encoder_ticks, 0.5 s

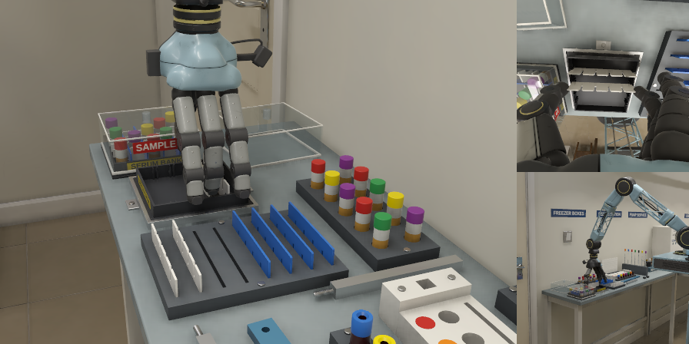R joints -28 47 -15 108 24 29 89, 659 181 60, -2 1 -100, -5 -100 -1, 116, tips 0 -73 176, 30 100 174, 0 66 178, -30 100 174. Torso joints 591. Camera 439 -536 370, 36 84 -41, 92 -39 1
1731,2578,1881,3278,2321,2383,3062,116,0,-73,176,30,100,174,0,66,178,-30,100,174,591

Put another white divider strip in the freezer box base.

1717,2592,1873,3274,2319,2373,3074,101,0,-67,177,30,100,174,0,59,179,-30,100,174,591
